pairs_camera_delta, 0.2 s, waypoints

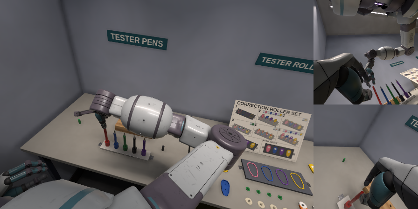R -273 91 781, -10 76 65, -30 -64 70, 13, tips 21 34 153, 23 81 155, 9 54 91. L -469 280 616, 71 -12 69, -28 86 43, 30, tips 22 -33 154, 30 -83 155, 6 -84 154. Base. Camera 1598, 8 -80 -60

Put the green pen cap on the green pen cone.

R: position x=-20 y=-31 z=-3 rotation rx=+0.4 ry=-3.9 rz=-3.0 grip=+1 thumb thumb_x=+0 thumb_y=+0 thumb_z=+0 middle middle_x=+0 middle_y=+0 middle_z=+1 | L: position x=+0 y=+0 z=+0 grip=+1 thumb thumb_x=+0 thumb_y=+0 thumb_z=+0 index index_x=+0 index_y=+0 index_z=+0 middle middle_x=+0 middle_y=+0 middle_z=+0 | base forward=+0 left=+0 turn_left=+0.0
